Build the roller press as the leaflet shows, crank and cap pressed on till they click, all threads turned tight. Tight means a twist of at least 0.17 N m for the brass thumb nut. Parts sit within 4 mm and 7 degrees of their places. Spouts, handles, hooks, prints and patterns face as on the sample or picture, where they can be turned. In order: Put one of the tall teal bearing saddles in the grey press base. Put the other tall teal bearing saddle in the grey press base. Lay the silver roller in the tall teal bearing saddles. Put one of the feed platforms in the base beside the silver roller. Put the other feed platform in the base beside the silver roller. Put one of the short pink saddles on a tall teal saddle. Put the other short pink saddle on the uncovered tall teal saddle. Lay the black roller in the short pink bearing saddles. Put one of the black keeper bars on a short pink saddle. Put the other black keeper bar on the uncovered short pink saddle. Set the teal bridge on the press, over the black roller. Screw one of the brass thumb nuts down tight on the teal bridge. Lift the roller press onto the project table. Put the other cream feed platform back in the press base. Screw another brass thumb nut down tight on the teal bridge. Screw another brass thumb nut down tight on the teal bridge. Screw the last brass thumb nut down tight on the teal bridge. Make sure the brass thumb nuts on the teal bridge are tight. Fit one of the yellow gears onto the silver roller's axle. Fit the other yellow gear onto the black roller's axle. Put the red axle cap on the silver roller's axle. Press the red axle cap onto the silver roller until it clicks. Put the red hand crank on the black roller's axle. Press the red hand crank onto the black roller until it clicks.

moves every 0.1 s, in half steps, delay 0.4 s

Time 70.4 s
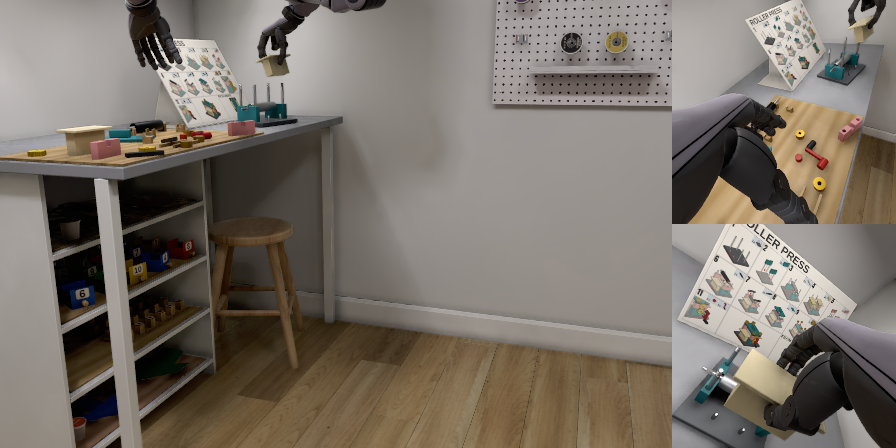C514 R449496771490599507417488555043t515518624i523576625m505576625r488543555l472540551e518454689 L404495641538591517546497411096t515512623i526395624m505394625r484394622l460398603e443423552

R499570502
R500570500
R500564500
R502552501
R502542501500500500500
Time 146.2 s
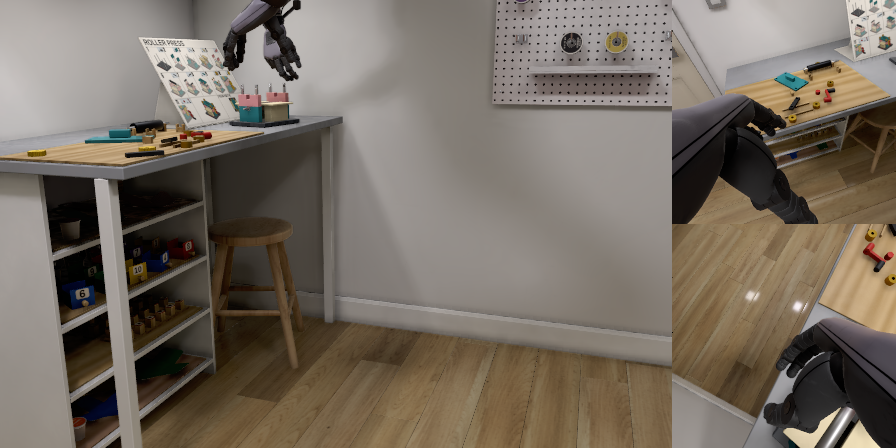C514 R468504753542578546481557420041t515519625i523575626m505575626r489541566l473538559e527436743 L463495592515591539595497469096t515512623i526395624m505394625r484394622l460398603e553423556

R514508480470440512500
R513508482471444513500
R512508486474450512500
R510506489478458509500
R506506492483468507500
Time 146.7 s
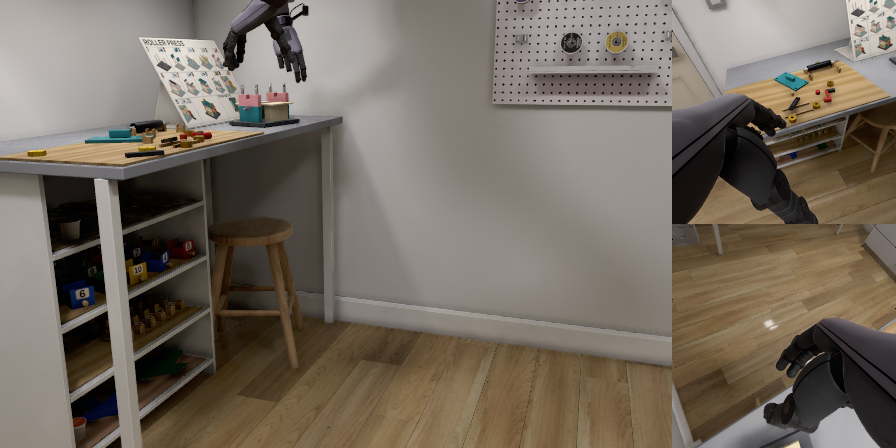C514 R471506747510592538528534410041t515519625i523575626m505575626r489541566l473538559e532432745 L463495592515591539595497469096t515512623i526395624m505394625r484394622l460398603e553423556

R504504496488478505500
R504502496491486505500
hold
hold
R498500499500500500500
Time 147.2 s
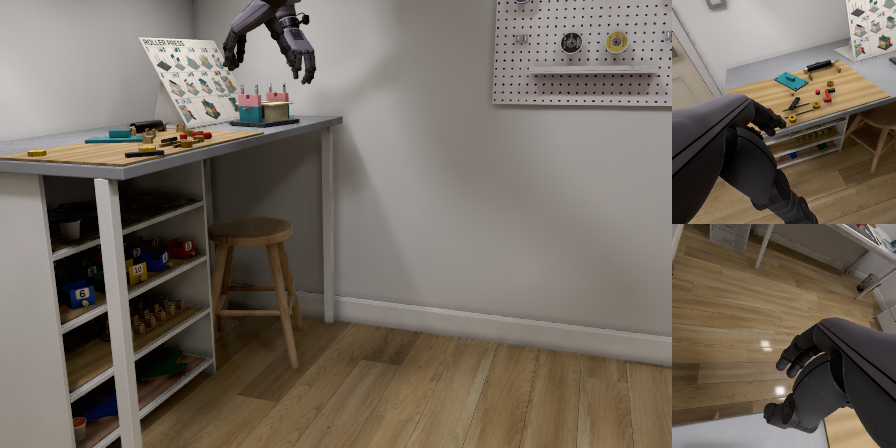C514 R473508743489598518559521422041t515519625i523575626m505575626r489541566l473538559e535428748 L463495592515591539595497469096t515512623i526395624m505394625r484394622l460398603e553423556

hold
B501500501
B506501508
B516501520
B528502535
B539503549
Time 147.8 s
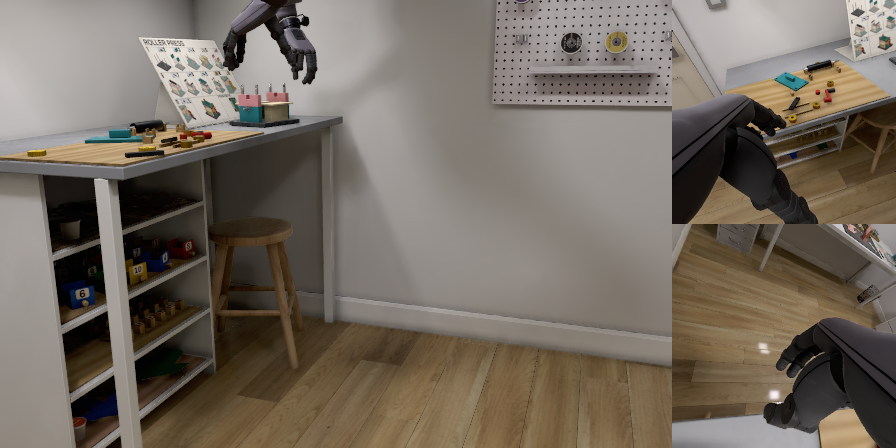C514 R473508743487598515563519424041t515519625i523575626m505575626r489541566l473538559e535427748 L463495592515591539595497469096t515512623i526395624m505394625r484394622l460398603e553423556

B548504560
B553504567
B556505571
B559506575
B557506572
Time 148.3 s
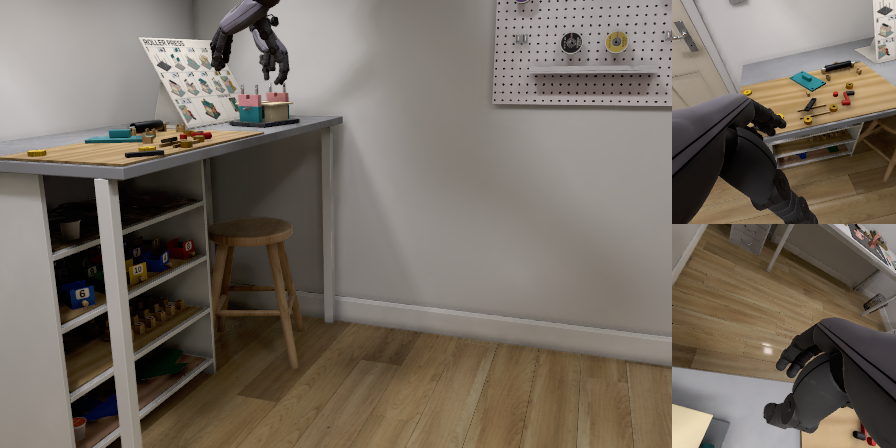C514 R447509738485598513571520432041t515519625i523575626m505575626r489541566l473538559e514427751 L455495587510591541598497481096t515512623i526395624m505394625r484394622l460398603e550423561

B552505567
B546504559
B537502547
B527501534
B516501520
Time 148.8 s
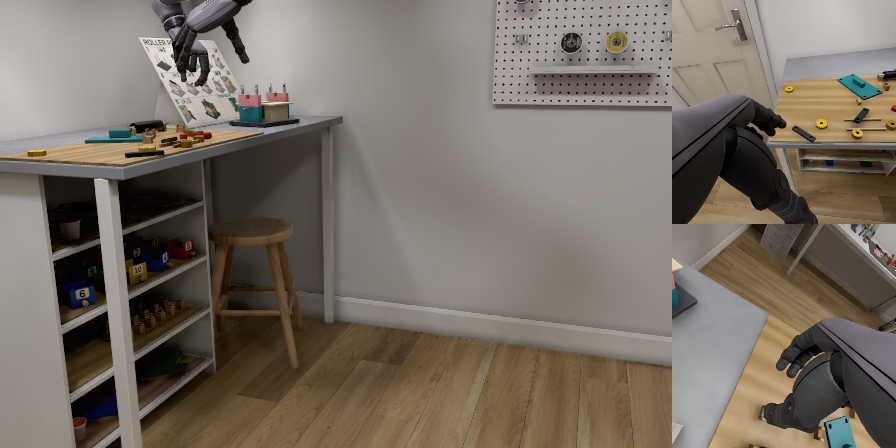C514 R393508717483598509586520454041t515519625i523575626m505575626r489541566l473538559e454428747 L440495573499591542600497508096t515512623i526395624m505394625r484394622l460398603e539423573

hold
hold
hold
hold
hold
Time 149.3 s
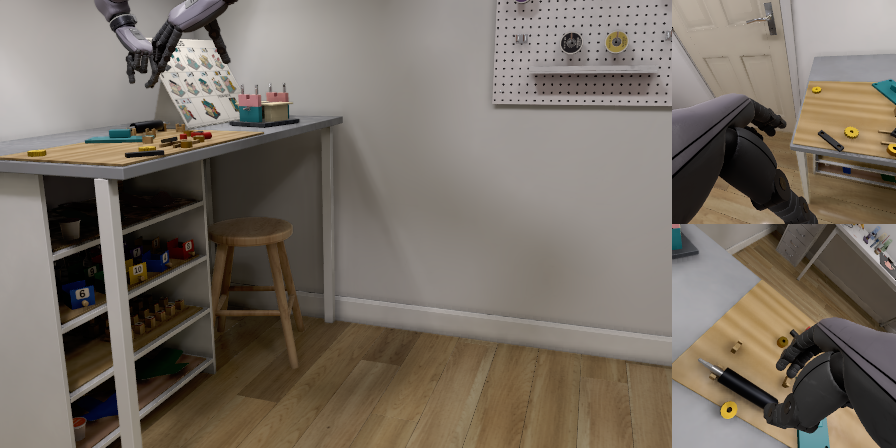C514 R367508700482598506592519466041t515519625i523575626m505575626r489541566l473538559e419428736 L433495565494591542598497521096t515512623i526395624m505394625r484394622l460398603e530423579

hold
R502532501
R503562504
R504576500
R502572501
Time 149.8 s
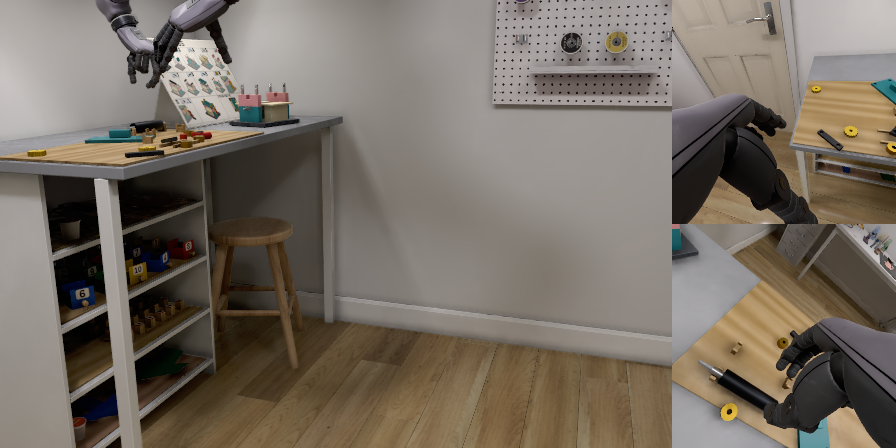C514 R368509701482598506592519465041t515519625i523575626m505575626r489541566l473538559e419428737 L434495565494591542598497521096t515512623i526395624m505394625r484394622l460398603e530423579

R503558499
R503536499503500499500
R501516503
R502506501
hold
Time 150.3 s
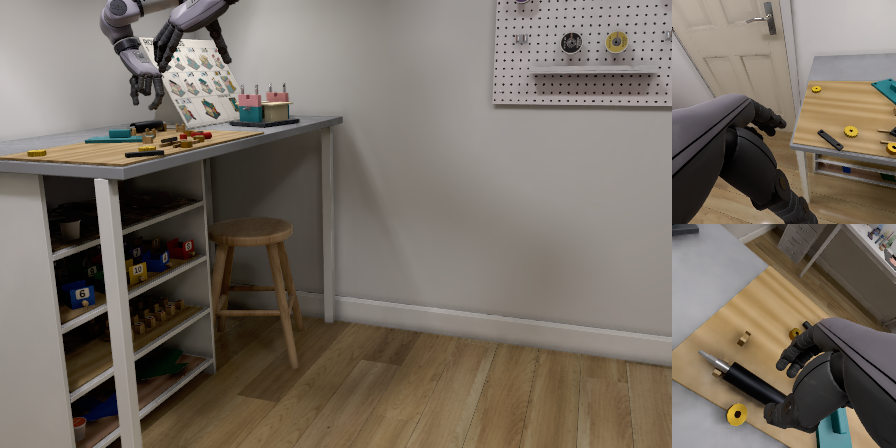C514 R369525701482598506592519465041t515519625i523575626m505575626r489541566l473538559e422438725 L434495565494591541598497521096t515512623i526395624m505394625r484394622l460398603e530423579

hold
hold
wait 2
R499500502
hold
hold
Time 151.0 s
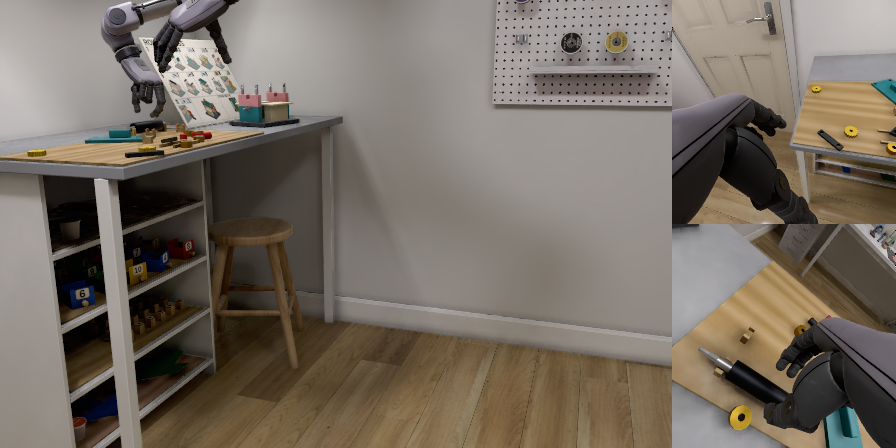C514 R369528701482598507592519466041t515519625i523575626m505575626r489541566l473538559e423441720 L434495565494591542598497521096t515512623i526395624m505394625r484394622l460398603e530423579

hold
R498498504495502502500
R496496507492504503500
R499496506495502502500
hold
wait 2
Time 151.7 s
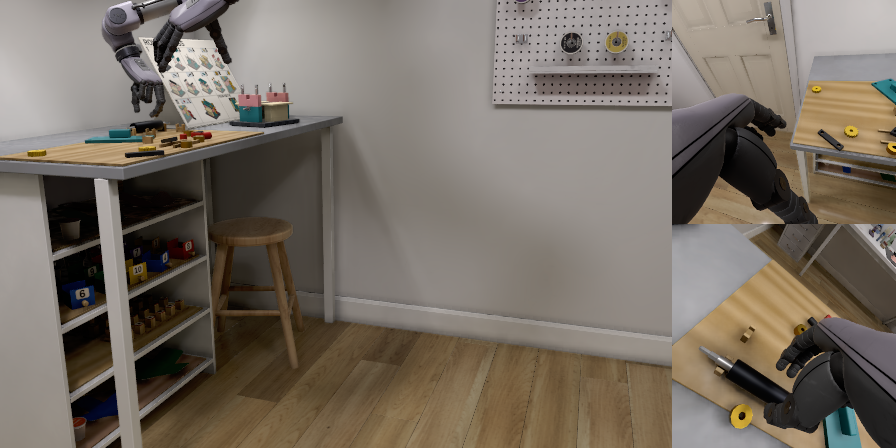C514 R369528702481598505591519464041t515519625i523575626m505575626r489541566l473538559e422440722 L434495565494591542598497521096t515512623i526395624m505394625r484394622l460398603e530423579

R500518500
R500534500503500499500
R500540500505498498500
R500538500t500502500i500498500m500498500
R500530500503500499500t500506500i499494500m500494500
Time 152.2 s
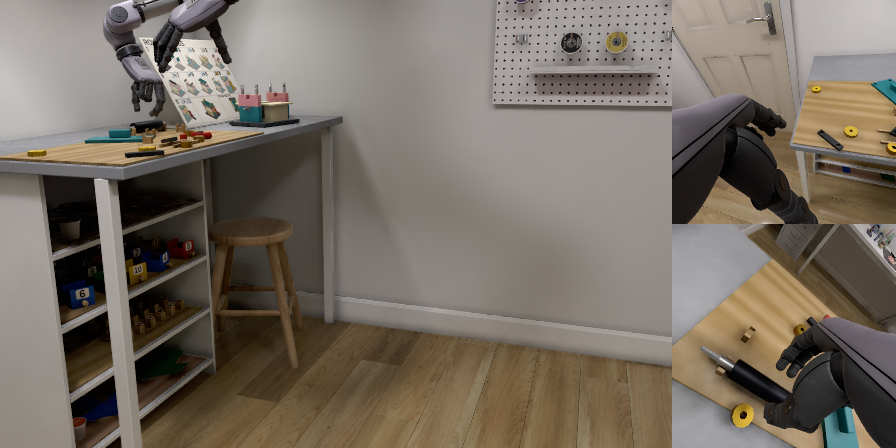C514 R369528702481598504591519464041t515519625i523575626m505575626r489541566l473538559e422439724 L434495565494591542598497521096t515512623i526395624m505394625r484394622l460398603e530423579

R500520500503500499500
Rt500505500i499494500m500494500
Rt500504500i499494500m500494500
R500500500t500504500i499494500m500494500
Rt501505499i500496499m500497499
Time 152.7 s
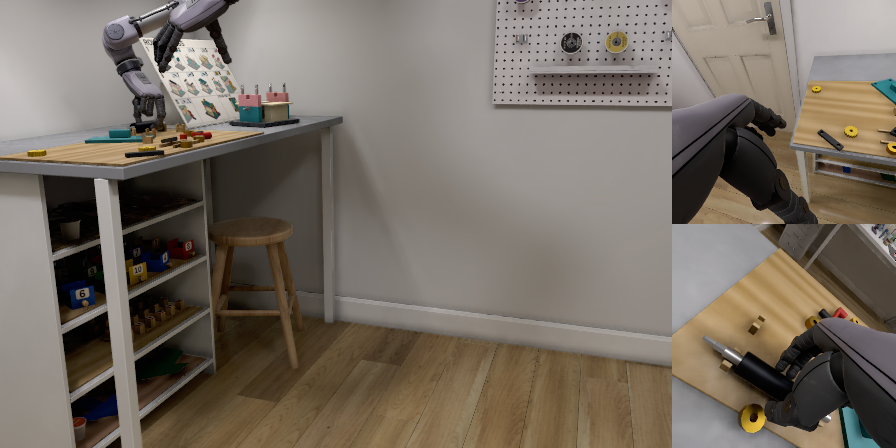C514 R369537702482598506592519465033t515523625i523571626m505571626r489541566l473538559e421444715 L434495565494591541598497521096t515512623i526395624m505394625r484394622l460398603e530423579

Rt502518495i499491497m500492496r500500498l500500498
Rt503530489i499486495m500487494r500500497
Rt504533486i499483494m500485493r500500497l500500497
Rt504534487i499482494m500483493r500500497
R500496500t504533487r500500497l500500498
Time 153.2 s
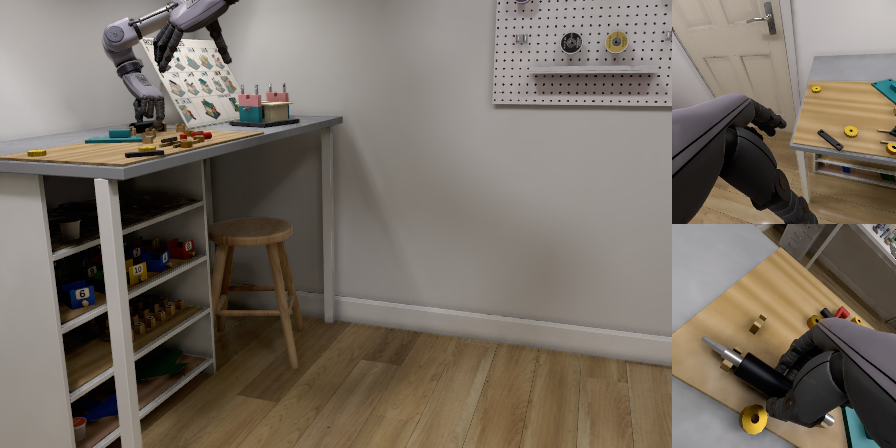C514 R369538702482598507592519465025t515526625i522566626m505566626r489541566l473538559e421445714 L434495565494591542598497521096t515512623i526395624m505394625r484394622l460398603e530423579

R500478500r500500497l500500498
R497458501500502500500r500501497l500500498
R494450499500520500500
R487450498500540500500r500501497l500501498
R482462496500554500500
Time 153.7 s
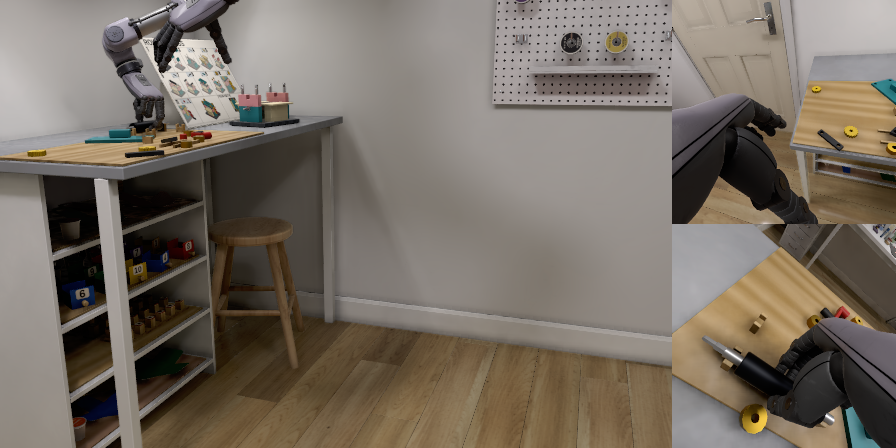C514 R369537702482598507592519465023t515528624i522565625m505565625r489541561l473538555e420445714 L434495565494591542598497521096t515512623i526395624m505394625r484394622l460398603e530423579

R478472494500564500500
R478478494498568499500r500501499l500501498
R478478496497570501500
R478478496499568502500
R478478494500566500500
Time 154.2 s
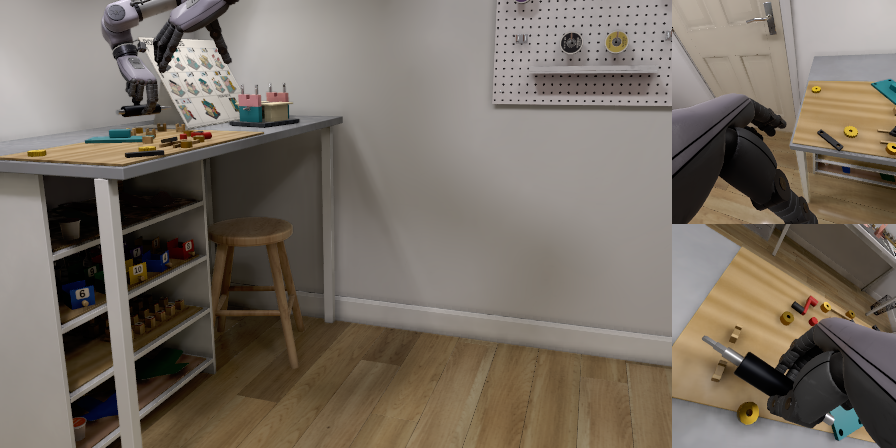C514 R366526702485598513577520439023t514528624i522565625m505565625r488542556l473539553e420438725 L434495565494591542598497521096t515512623i526395624m505394625r484394622l460398603e530423579

R476476495500568500500
R478478496499568502500
R478478496499568502500
R478478496499568502500
R477478497500568500500
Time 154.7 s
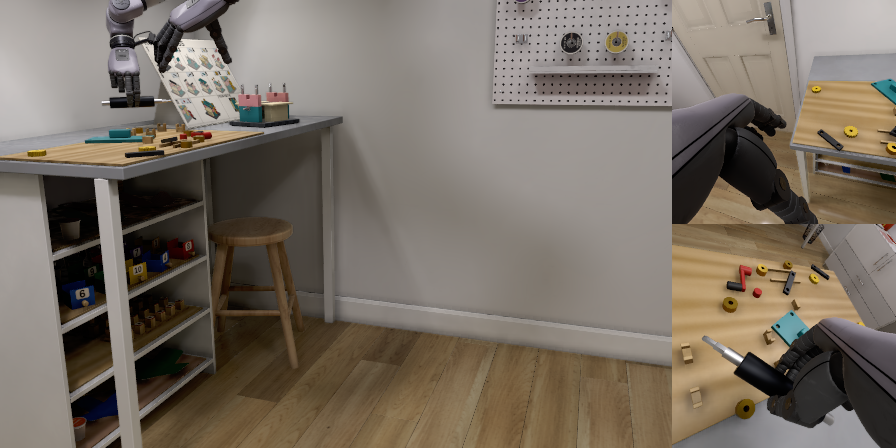C514 R361521700496598519525519405023t514528624i522565625m505565625r488543556l472540551e418428736 L434495565494591542598497521096t515512623i526395624m505394625r484394622l460398603e530423579

R479478497500568500500
R478478496499568502500
R478478496499568502500
R479478497500568500500
R479478497500568500500
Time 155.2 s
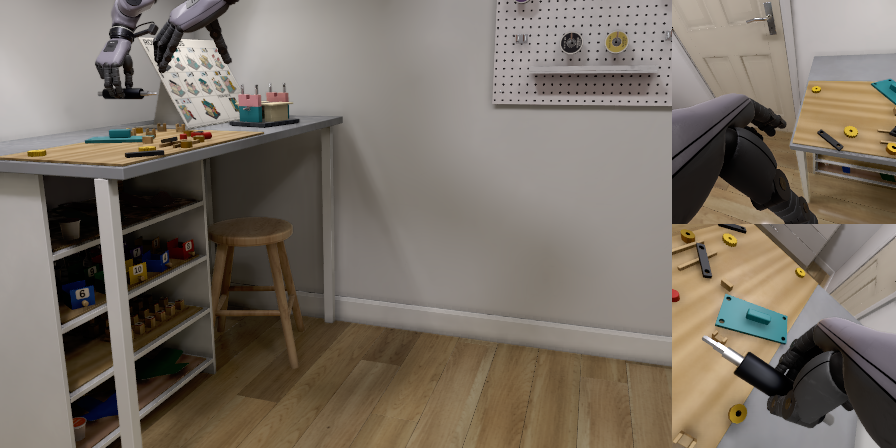C514 R355515699508598518464519409023t514528624i522565625m505565625r488543556l472540551e420421742 L434495565494591542598497521096t515512623i526395624m505394625r484394622l460398603e530423579

R478478496500568500500
R479478497502568501500
R479480497502564501500
R483484498500556500500
R485490499500546500500
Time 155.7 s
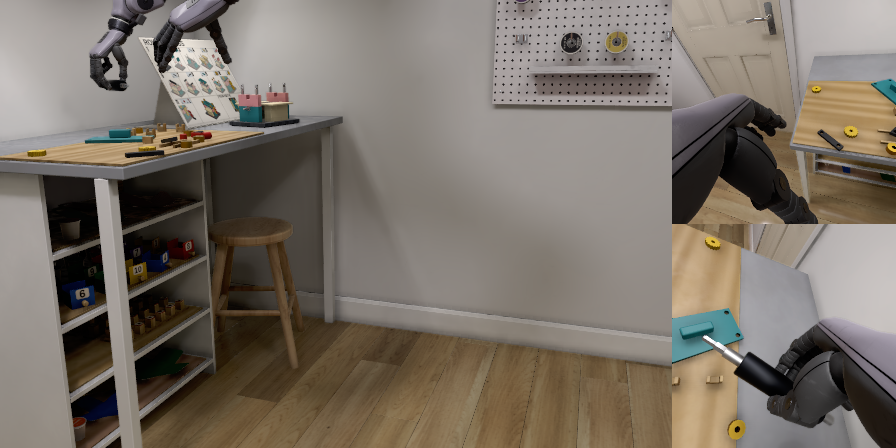C514 R350509698516598510418519447023t514528624i522565625m505565625r488543556l472540551e426422741 L434495565494591542598497521096t515512623i526395624m505394625r484394622l460398603e530423579

R489494499500536500500
R492498498502526501500
R494498499502518501500
hold
hold
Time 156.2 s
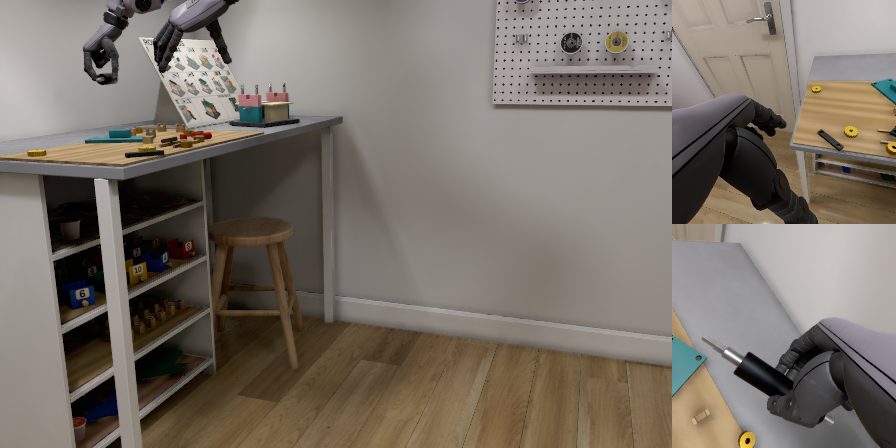C514 R345506697519598500402519494023t514528624i522565625m505565625r488543556l472540551e430429734 L434495565494591542598497521096t515512623i526395624m505394625r484394622l460398603e530423579

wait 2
B499500499
B494497492
B486492480
B475487465
B465483451
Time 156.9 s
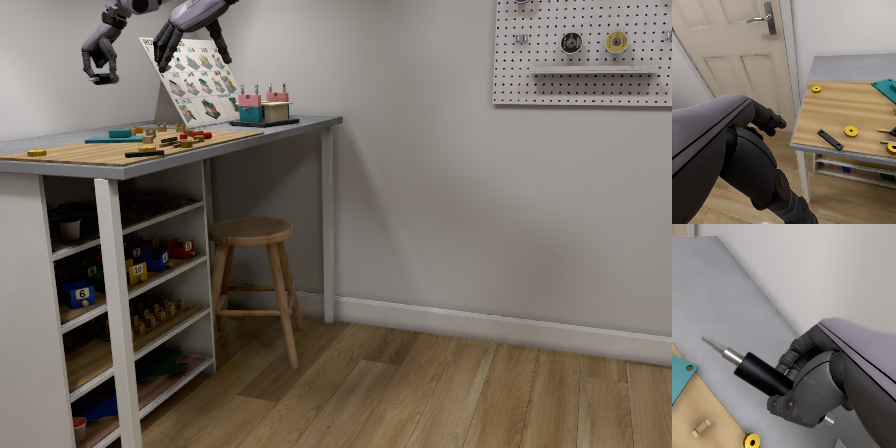C514 R344506697519598499402519505023t514528624i522565625m505565625r488543556l472540551e431432730 L434495565494591542598497521096t515512623i526395624m505394625r484394622l460398603e530423579

B458480441
B452477432
B448475427
B447475427
B447476426
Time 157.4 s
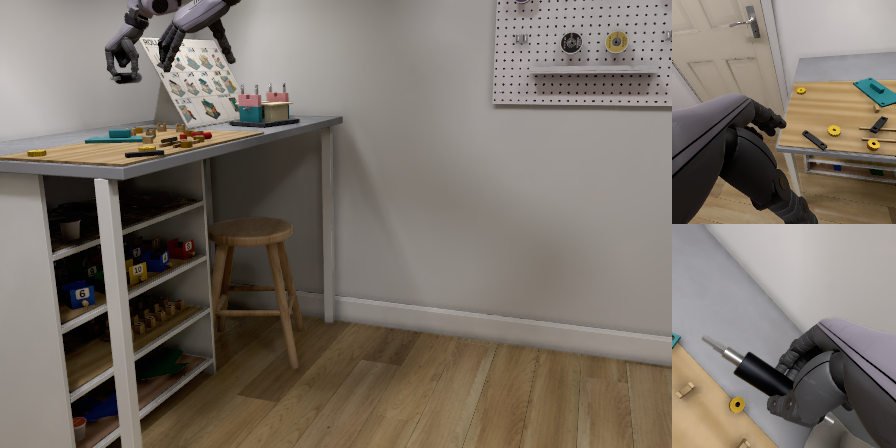C514 R358506714519598497403519514023t514528624i522565625m505565625r488543556l472540551e448432740 L435495575498591542599497511096t515512623i526395624m505394625r484394622l460398603e532423580

B452478433
B457480439
B465483451
B474487463
B484492476
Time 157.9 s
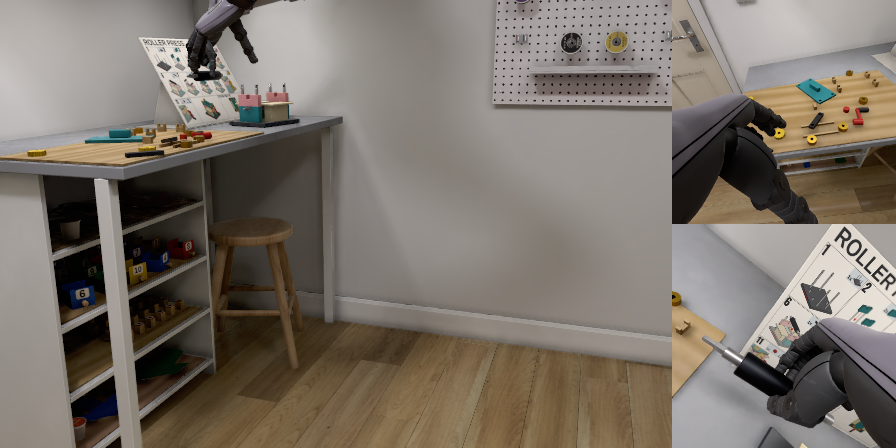C514 R406506757517598492410519540023t514528624i522565625m505565625r488543556l472540551e499432758 L443495603509591541599497485096t515512623i526395624m505394625r484394622l460398603e538423581

hold
hold
hold
hold
hold
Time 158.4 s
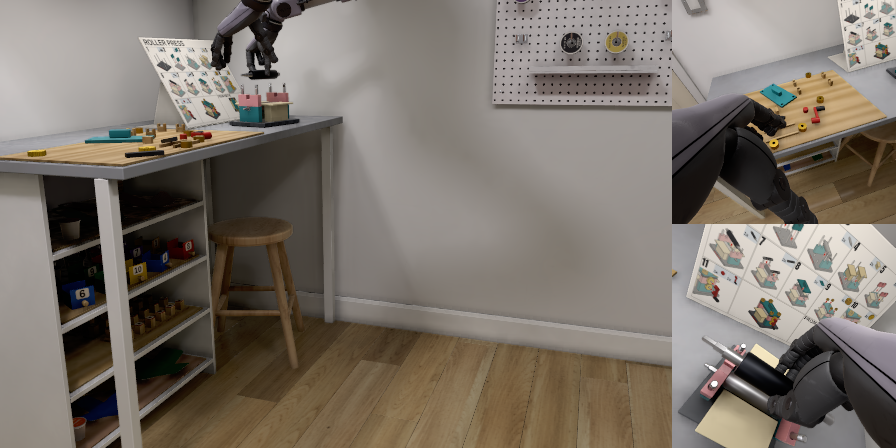C514 R441506777515598489418519554023t514528624i522565625m505565625r488543556l472540551e533432762 L452495618516591539595497468096t515512623i526395624m505394625r484394622l460398603e542423581

hold
R497536501t505534486m500484493l500501500
R496570500
R496554496
R498516499
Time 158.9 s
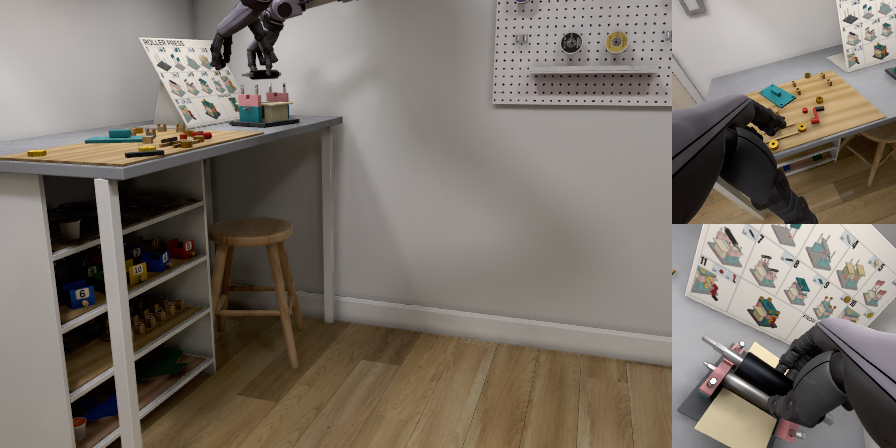C514 R441506777515598489418519554023t514528624i522565625m505565625r488543556l472540551e533432762 L451495618516591539595497468096t515512623i526395624m505394625r484394622l460398603e542423581

hold
R500498500
hold
hold
R497498501
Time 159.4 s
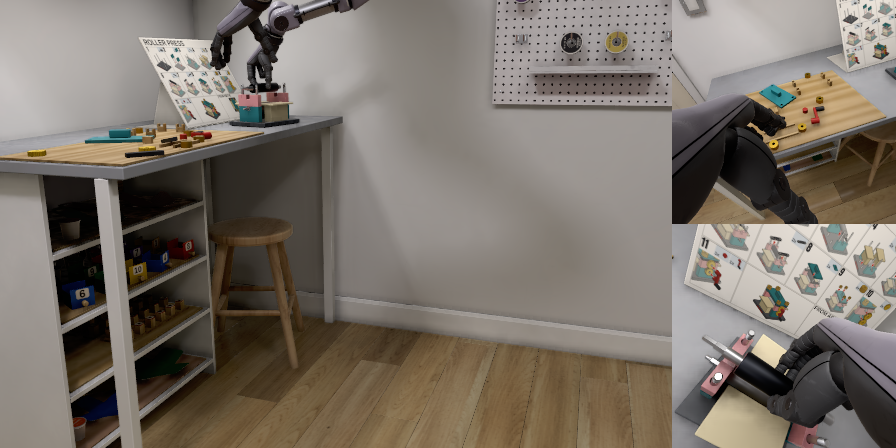C514 R440516777516598489418519554023t515528624i522565625m505565625r488543556l472540551e530438754 L451495618516591539595497468096t515512623i526395624m505394625r484394622l460398603e542423581

hold
hold
hold
hold
R499502502
R499506502
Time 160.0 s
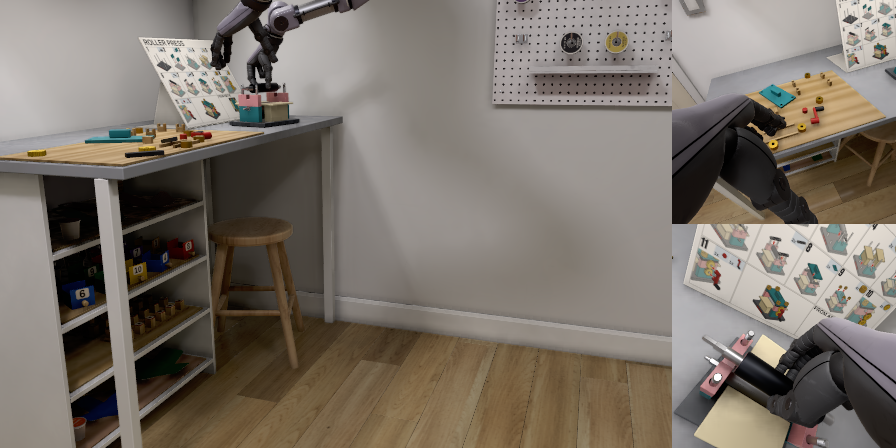C514 R440516776516598489418519554023t515528624i522565625m505565625r488543556l472540551e530438754 L451495618516591539595497468096t515512623i526395624m505394625r484394622l460398603e542423581

R499508502498498499500
R499510502
R499510502500500500500
R500510500
R500508500
R500508500
R500510500
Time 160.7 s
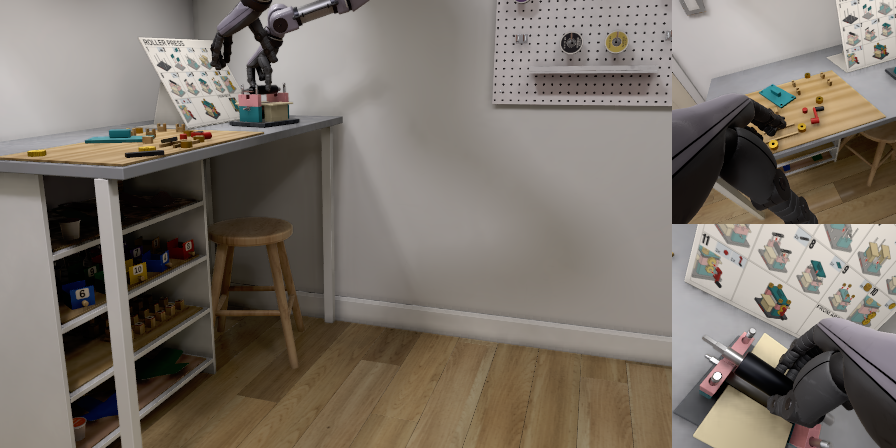C514 R440518777516598489418519553023t515528624i522565625m505565625r488543556l472540551e529439754 L451495618516591539595497468096t515512623i526395624m505394625r484394622l460398603e542423581

R500510500
R499506502
R499502502
hold
R500500500
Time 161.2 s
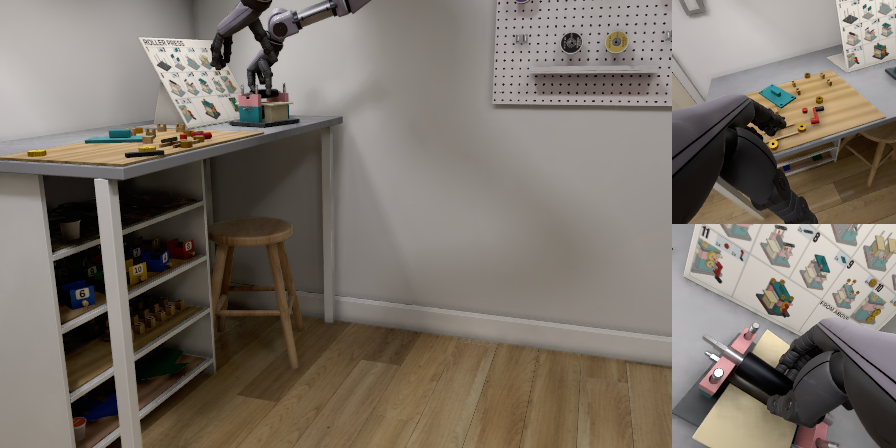C514 R440521777516598489418519554023t515528624i522565625m505565625r488543556l472540551e528441752 L451495618516591539595497468096t515512623i526395624m505394625r484394622l460398603e542423581

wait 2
R500500500t503523493i499488497m500489496
Rt501505499i500497499m500497499
Rt500499500i500501500m500501500
hold
Ri500501500m500501500
Rt500500499i500501500m500501500
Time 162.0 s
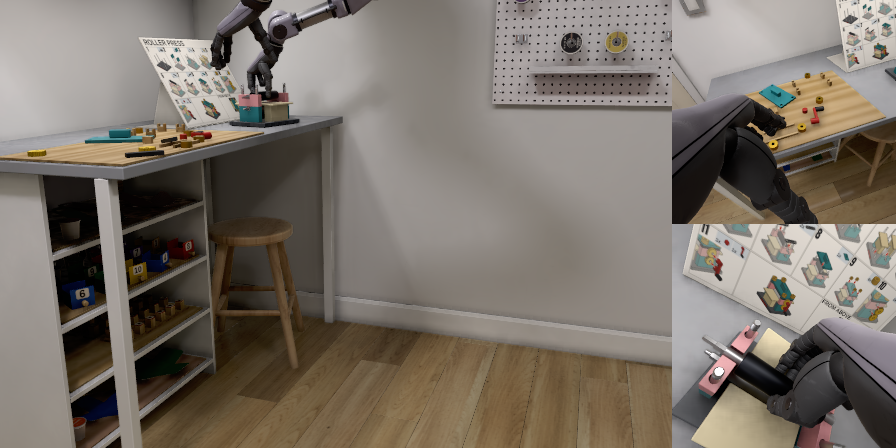C514 R440522777516598489418519554023t515527624i522566626m505566626r488543556l472540551e527441751 L451495618516591539595497468096t515512623i526395624m505394625r484394622l460398603e542423581

Rt500497500i500503500m500503500
Rt500493500i501506500m500507500r500499504l500499503
Rt500493500i501506500r500499505l501498505
Rt500496500r500499505l501498506
Rt500499500r500499505l500499505
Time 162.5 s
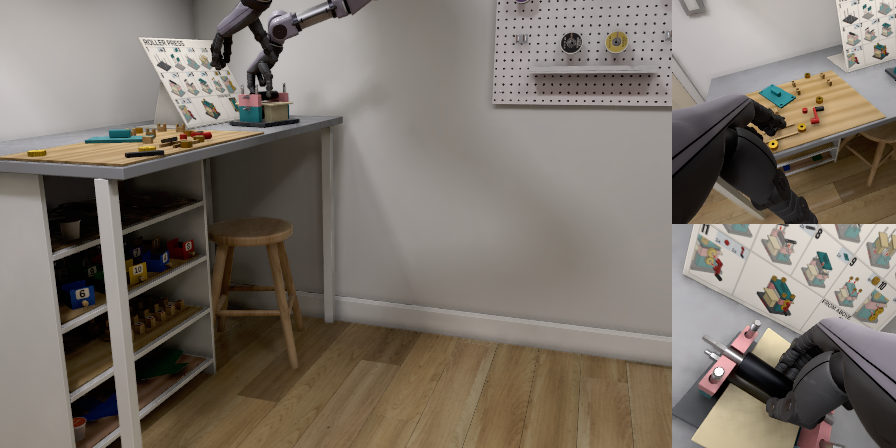C514 R440522777516598489418519554028t515525624i522568626m505568626r488543556l472540551e527441751 L451495618516591539595497468096t515512623i526395624m505394625r484394622l460398603e542423581

Rt500501500r500499505l500499503
Rr500499504
Rl500500501
Rl500500501
hold
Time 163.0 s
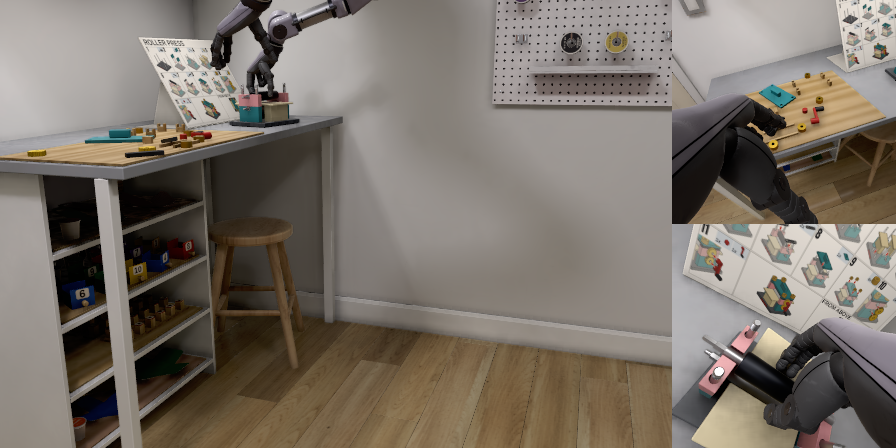C514 R440522777516598489418519554041t515518624i523574626m505575626r489541563l473538558e527441751 L451495618516591539595497468096t515512623i526395624m505394625r484394622l460398603e542423581

R500492500
R500466500
R500444500
R499434502
R500442500
R500454500
